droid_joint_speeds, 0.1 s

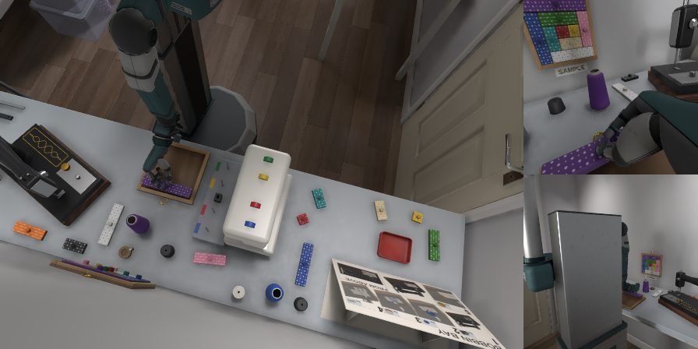R joints 81 84 100 -62 60, 185 -534 51, 60 -42 -68, -57 -82 1, 1, tips 17 36 124, 16 60 125, 7 45 63. Torso joints 838. Base. Camera 585 -725 1141, -10 32 -94, 91 42 5

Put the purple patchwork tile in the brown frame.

[0.00, 0.00, 0.00, 0.00, 0.00, 1.00, 0.000, -0.030, 0.010, 0.001, 0.034, 0.017, 0.001, 0.006, 0.011, 0.000, 0.000, 0.000, 0.00]
